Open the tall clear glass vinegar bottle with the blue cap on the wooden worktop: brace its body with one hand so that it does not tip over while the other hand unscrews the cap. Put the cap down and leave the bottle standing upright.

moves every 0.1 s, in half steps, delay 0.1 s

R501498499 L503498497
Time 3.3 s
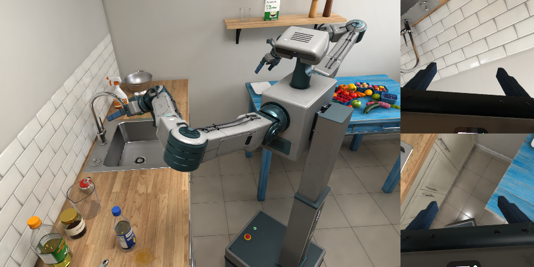C537 R591665623461587532579514560110e702606603 L413641471412545515465461415110e489609377

R501494499 L503492497
R501480499e500482500 L503480497e501480501
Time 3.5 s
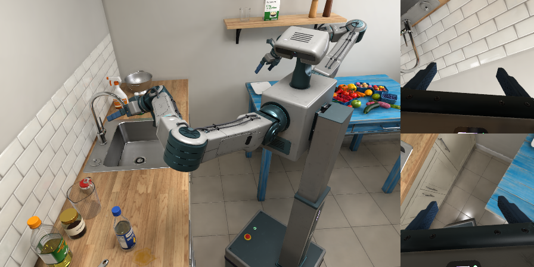C537 R591665623461587531579514560110e702605602 L413641471412545515465461415110e489609377

R504462499e501470501 L501462499e501460501
R504444499e501448499 L501444499e503442503
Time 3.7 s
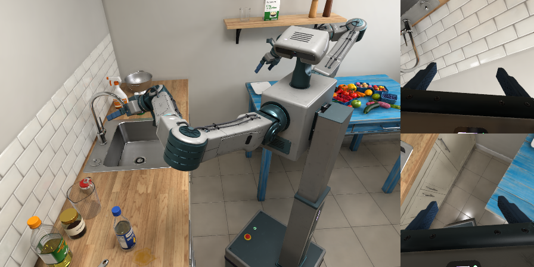C537 R591662623461587531579514560110e702603602 L413639471412545515465461415110e489606377

R504434499e499430493 L504432499e506430503
R504434499e498426491 L504432499e506430503
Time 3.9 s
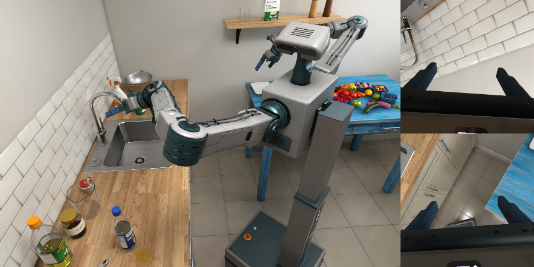C537 R591656623461587531579514560110e702598602 L413632471412545515466461415110e490601377

R501438499e499436496 L503438497e503436503
R501442499e499440499 L501442499e501440501
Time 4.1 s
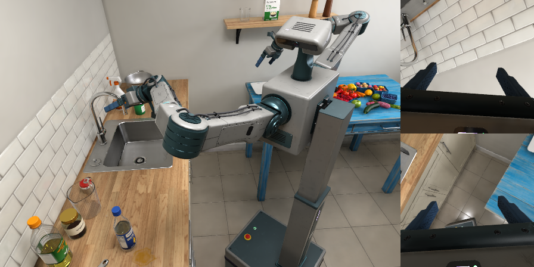C537 R591652623461587532579513560110e702593601 L413629471412545515466461415110e490596377

R501444499e499444501 L501444499e499444501
R501446499e500448503 L501446499e497446500
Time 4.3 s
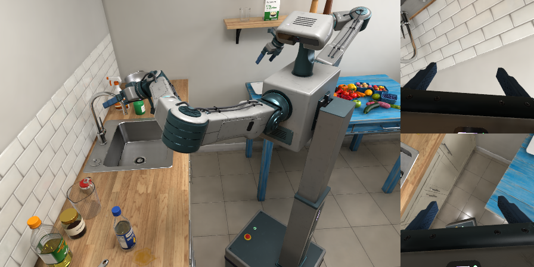C537 R591647623461587532579514560110e702588601 L413623471412545515465461415110e490591377

R503456497e500462511 L501456499e493460498
R503472497 L503470497
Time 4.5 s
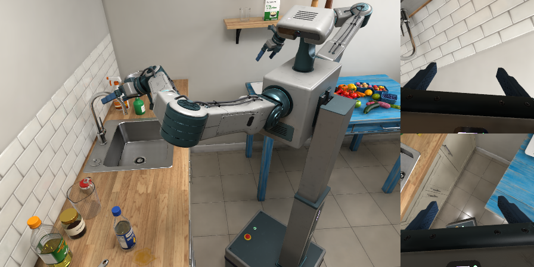C537 R591644623461587531579514560110e702584602 L413620471412545515465461415110e490587377

hold
hold
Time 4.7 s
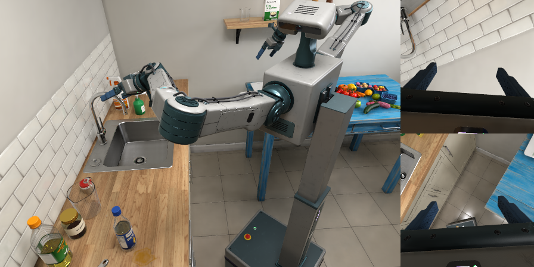C537 R591643623461587531579514560110e702583603 L413619471412545515465461415110e489587377

hold
R503496500 L507490502
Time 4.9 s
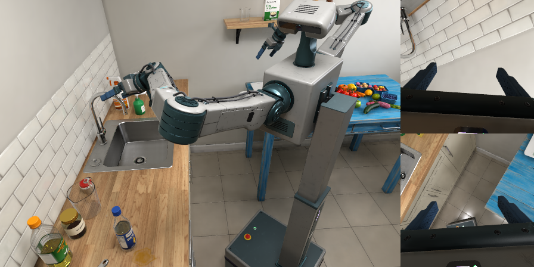C537 R591643623461587531579514560110e702583603 L413619471412545515465461415110e489587377

L511486506497498500500
L519480512500492500500
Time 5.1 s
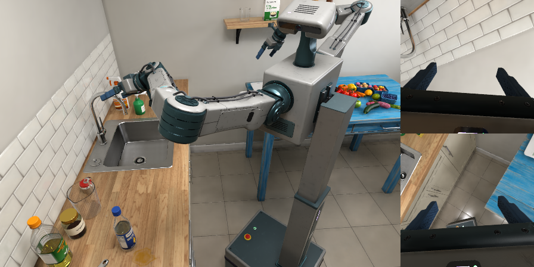C537 R591642623461587532579513560110e702583603 L413618471412545514466460415110e490584377

L525478518504484502500
L526484522515474505500
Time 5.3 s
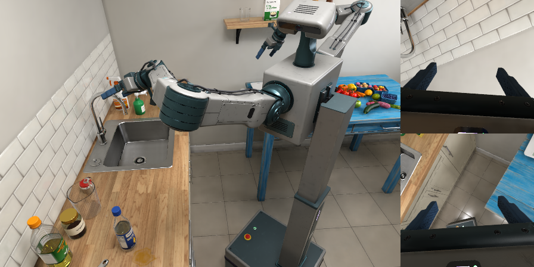C537 R591642623461587532579513560110e702583603 L415617472412545512469461413110e492573382

L522492524525466510500
L515504522538464514500
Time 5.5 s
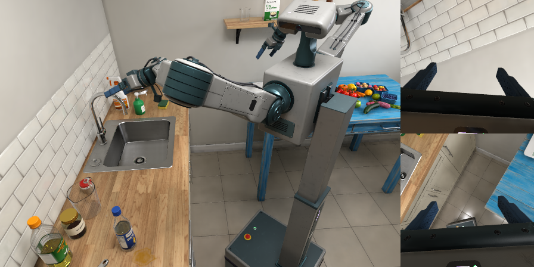C537 R592642623461587532579514560110e702583603 L417616474409542505480467408110e495562390

L509512519545464519500
L505520517553466522500
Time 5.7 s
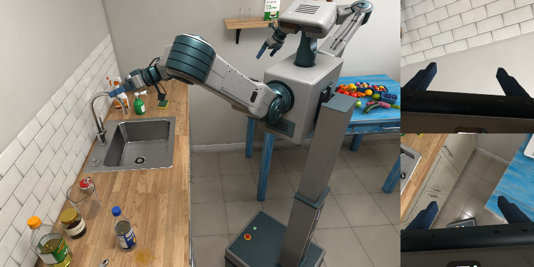C537 R592643624461587531579514560110e702583603 L418617476408538501488475404110e495555399

L502524514558470525500
L505528514564476525500
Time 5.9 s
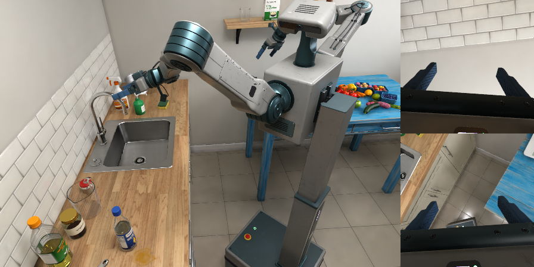C537 R591642624461587531579513560110e702583603 L418619478405530498501494400110e493551407

L506530516568480524500
L508534514573486523500
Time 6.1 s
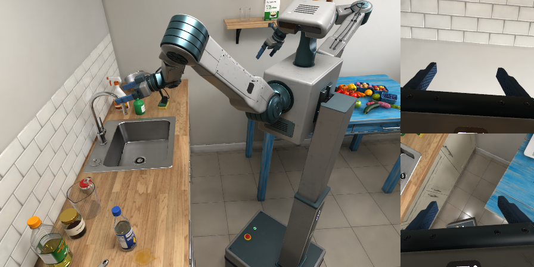C537 R591642623461587532579513560110e702583603 L418622479403524498506513401110e491550412

L509538510577490522500
L511542506581492520500
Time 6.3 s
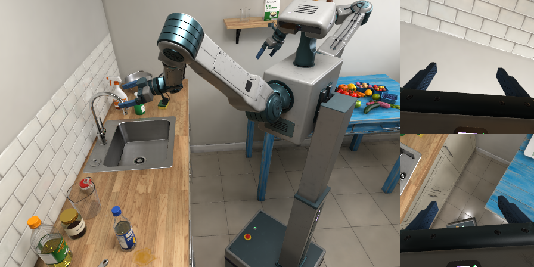C537 R591642624461587531579514560110e702583603 L419624480402520499507529405110e487551416

L511546498584494518500
L513552488589494514500
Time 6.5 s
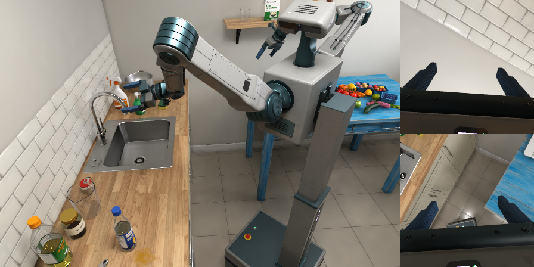C537 R591642624461587531579514560110e703584603 L420629481401513501506555417110e483555418

L514556477590494509500
L516562461593492507500
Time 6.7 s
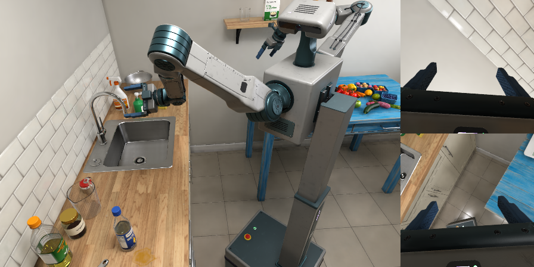C537 R591642624461587531579514560110e703584603 L421634479401510503506575434110e479560416

L517568444593488504500
L517576427591482501500
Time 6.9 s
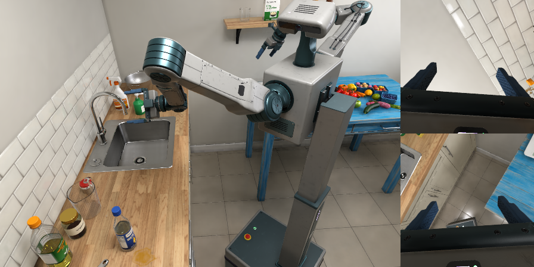C537 R591642624461587531579514560110e703584603 L422639475400509502507589456110e475568411

L518584413586478497500
L518594402581472494500
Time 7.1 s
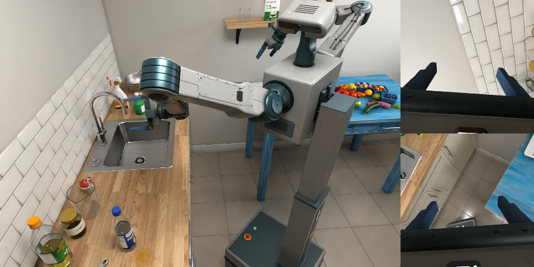C537 R591642624461587531579514560110e703584603 L423645470400509499509596473110e473580402

L520602398574468489500
L521604405566466486500
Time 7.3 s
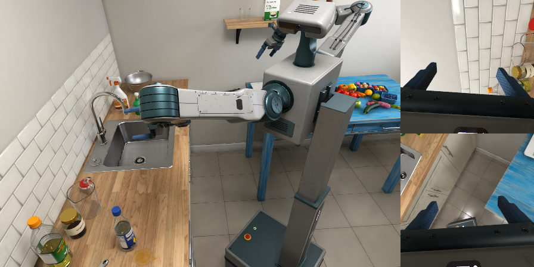C537 R591642623461587531579514560110e703584603 L424653462401513493513599496110e473594391

L523604416559466484500
L521590432547470486500e553672413
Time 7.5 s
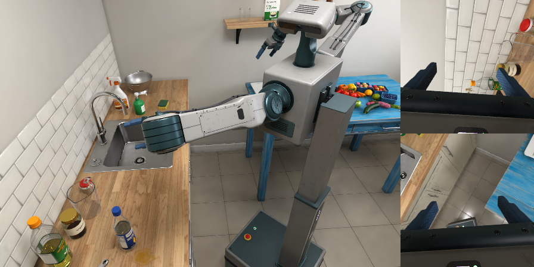C537 R591642623461587532579514560110e703584603 L426663453403521485518597518110e476608382

L520570454536476489500e576712417
L518554472527482491500e579706435
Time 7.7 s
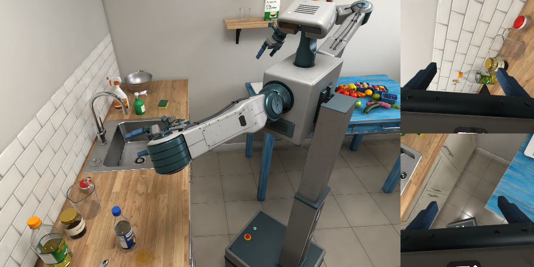C537 R591642624461587531579514560110e702583603 L427669449405525481519594529110e481623375

L516544482521486494500
L515540484517488495500
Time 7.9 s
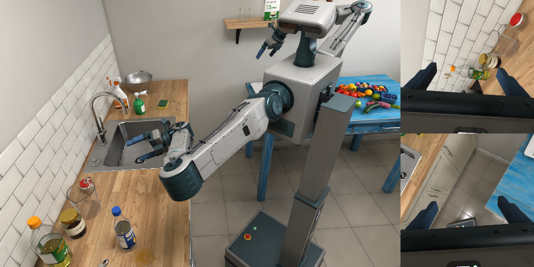C537 R591642623461587531579514560110e702583603 L428672448406528479520592534110e487639371

L513538485517488495500
L513538485519488494500
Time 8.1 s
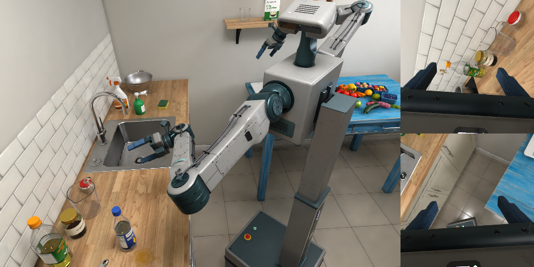C537 R591642623461587532579514560110e702583603 L429676447407530478520590539110e490646371

L518560481531480493500
L525586477547468492500
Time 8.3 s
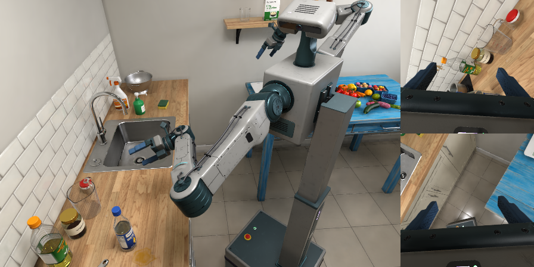C537 R591642624461587531579514560110e702583603 L430679446409533476520587545110e491648370

L532608473560456494500
L532610473565448497500
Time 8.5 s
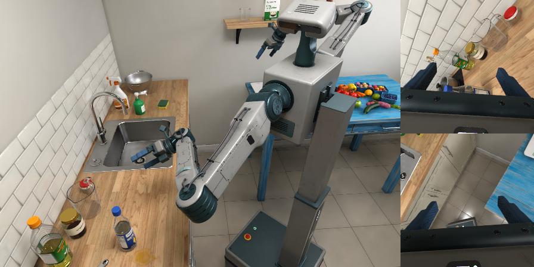C537 R591642623461587531579514560110e702583603 L433690443414541471514575565110e498661371

L530602470566444504500
L524592467565440511500
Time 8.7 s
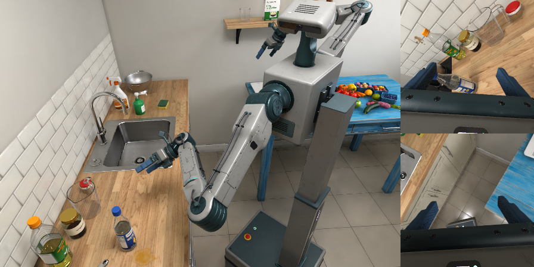C537 R591642623461587532579514560110e702583603 L435698441418546465501562579110e505674373

L519576458561436520500
L515562448556434525500
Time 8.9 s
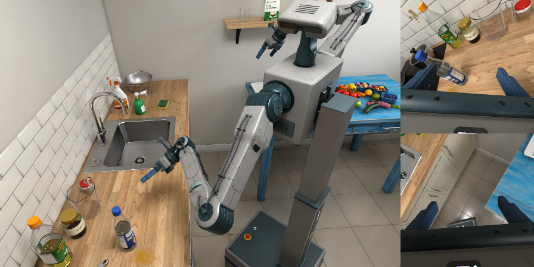C537 R591642623461587531579514560110e702583603 L436704439422548461488551585110e509681375

L510546437548434532500
L503532424542436537500
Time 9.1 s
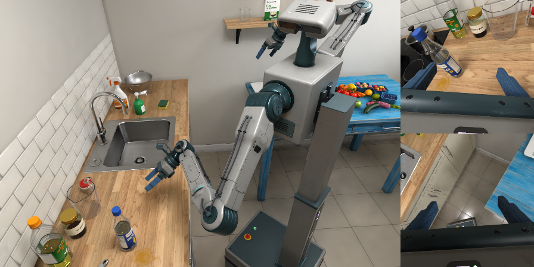C537 R591642624461587531579514560110e702583603 L437709433427548452464533587110e512683376

L494514411536438543500
L483496402531442545500
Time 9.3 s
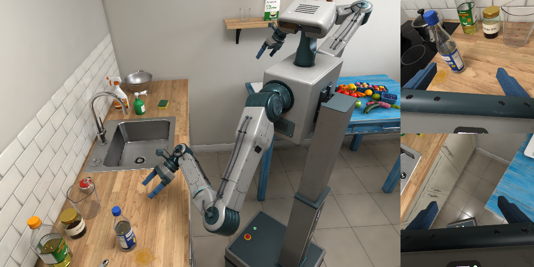C537 R591642624461587531579514560110e702583603 L437710428430546446450522584110e512682375

L470478400521450543500
L462464405513460537500
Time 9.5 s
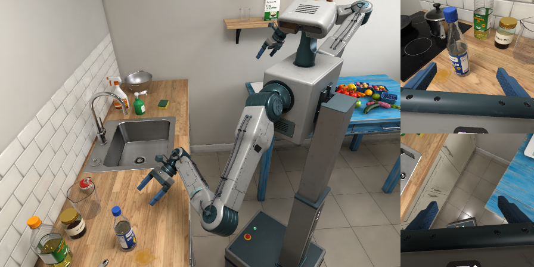C537 R591642623461587531579514560110e702583603 L434709420433542438436509576110e509675372

L461458425505472526500
L466460445501484516500
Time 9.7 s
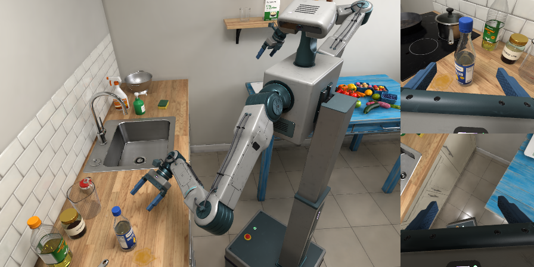C537 R591642623461587531579514560110e702583603 L431706413435537433428501570110e504666369

L477470466498492507500
hold
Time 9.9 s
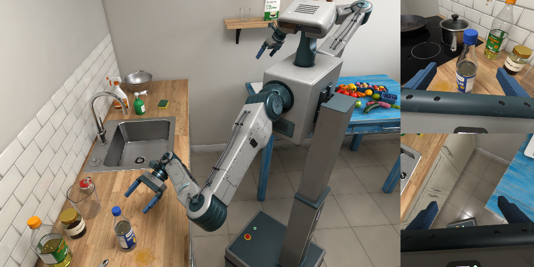C537 R591642623461587531579513560110e702583603 L428703409437535431426500568110e500659368

hold
hold
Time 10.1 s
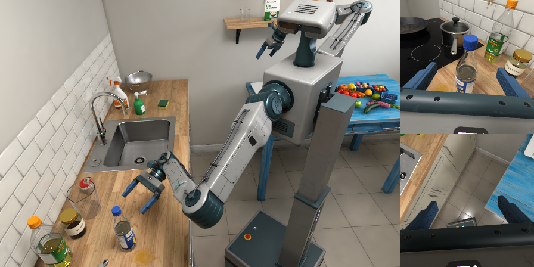C537 R591642623461587531579514560110e702583603 L428703409437535431426500567110e499657368

L500496497
hold
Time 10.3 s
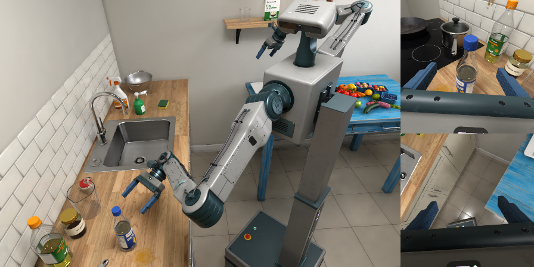C537 R591642623461587531579514560110e702583603 L428703409437535431426500567110e498657368

hold
hold
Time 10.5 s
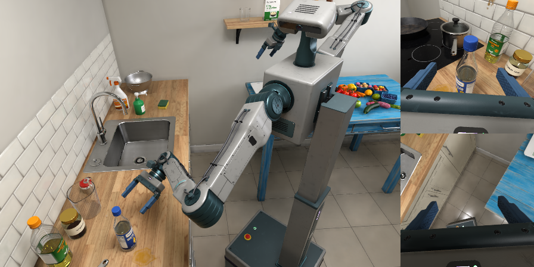C537 R591642623461587531579514560110e702583603 L427703408437535431426500567110e498656368

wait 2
L504496499
L506494497
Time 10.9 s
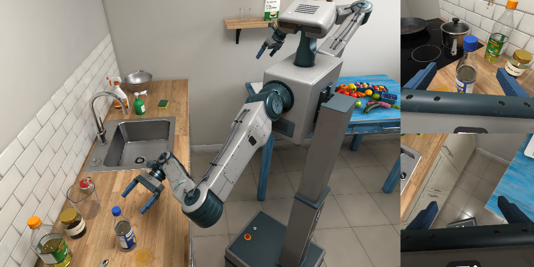C537 R591642623461587531579514560110e702583603 L428703408437535431426500567110e498656368

hold
hold
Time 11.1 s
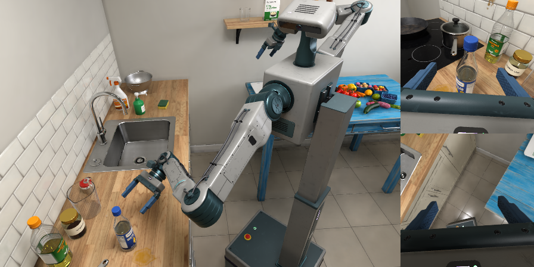C537 R591642623461587531579514560110e702583603 L428702408437535431426500567110e498655368

hold
L497508494
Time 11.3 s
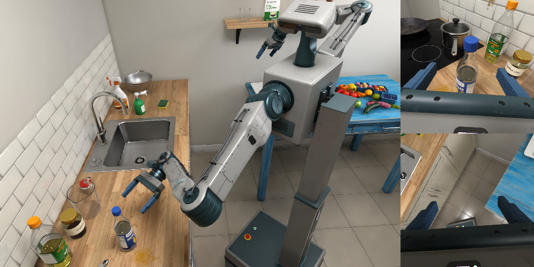C537 R591642623461587531579514560110e702583603 L428702408437535431426500567110e498655368

L492520488
L480542478
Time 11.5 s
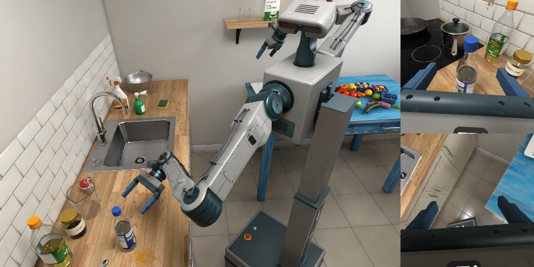C537 R591642623461587531579514560110e702583603 L427704408437535431426500567110e498656368

L469560469
L459578459
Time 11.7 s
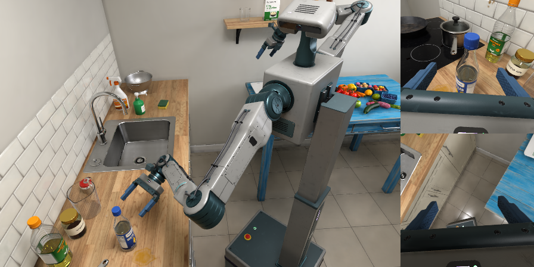C537 R591642623461587531579514560110e702583603 L425708406437535430426500567110e501661368

L452588454
L454590453
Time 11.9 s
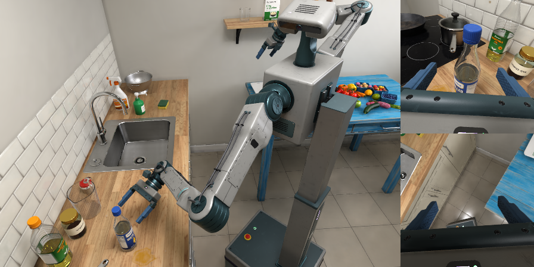C537 R591642623461587531579514560110e702583603 L420717401437535430426500567110e504667369

L455586457
L463572463
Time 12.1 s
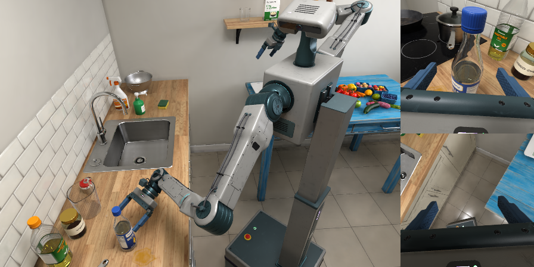C537 R591642623461587531579514560110e702583603 L417722398437535430426500567110e507674372

L471556472
L482536481
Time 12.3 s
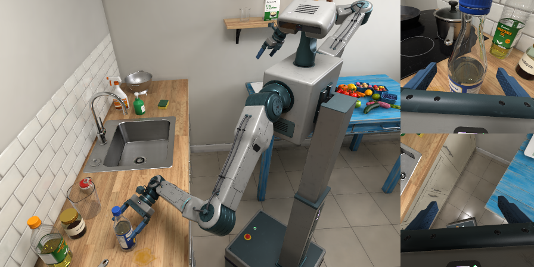C537 R591642623461587531579514560110e702583603 L414728395437535430426500567110e509678374

L492520488
L497508494
